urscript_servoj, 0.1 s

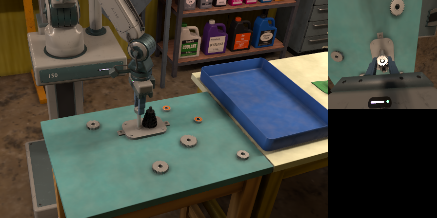R joints 1 34 31 116 -29 37 -42, 472 177 895, 0 0 -100, -100 -1 0, 30. Torso joints 534. Base. Camera 1511 -169 1676, -75 31 -58, 34 94 7
servoj([0.0259, 0.5992, 0.5345, 2.0323, -0.5024, 0.6411, -0.7349])
rq_move(186)
set_torso([0.534])
set_base([0.000, 0.000, 0.0000])

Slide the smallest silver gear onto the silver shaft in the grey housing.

servoj([0.0095, 0.6255, 0.5151, 2.0341, -0.5266, 0.6139, -0.7131])
rq_move(255)
